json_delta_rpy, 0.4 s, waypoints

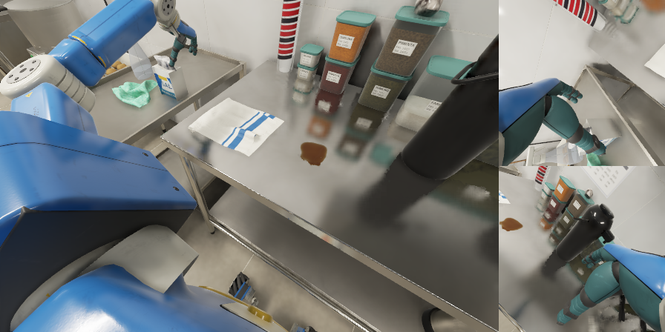R 439 -249 1157, 0 0 -100, 99 17 0, 96, tips 15 -12 123, 21 106 124, 4 106 125. L 591 657 1014, -4 39 -92, -99 -10 0, 96, tips 15 9 124, 21 -103 125, 4 -102 126. Base. Head 35 51. Camera 115 45 1327, 52 36 -78, 57 -82 0

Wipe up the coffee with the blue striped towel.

{"right": {"position": {"x": 0.1, "y": 0.0, "z": 0.1}, "rotation": {"roll": 0.1, "pitch": 0.0, "yaw": 0.0}}, "left": {"position": {"x": -32.9, "y": -147.2, "z": -0.3}, "rotation": {"roll": -12.9, "pitch": -1.0, "yaw": -4.4}, "thumb": {"thumb_x": 0.0, "thumb_y": 0.6, "thumb_z": 0.7}, "index": {"index_x": 0.0, "index_y": 0.1, "index_z": 0.4}, "middle": {"middle_x": 0.0, "middle_y": 0.2, "middle_z": 0.0}}}
